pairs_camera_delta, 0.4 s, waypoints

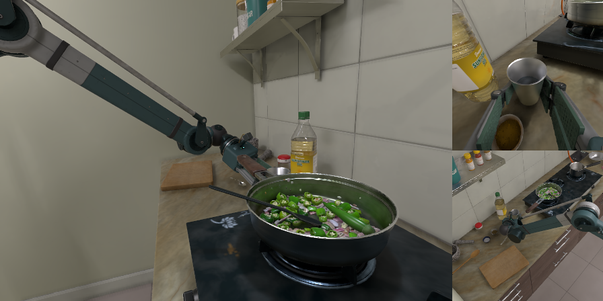R 167 116 719, 67 58 -47, -70 29 -65, 64. Camera 345, -8 -97 -24

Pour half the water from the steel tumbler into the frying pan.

position x=-1 y=-10 z=-2 grip=-8
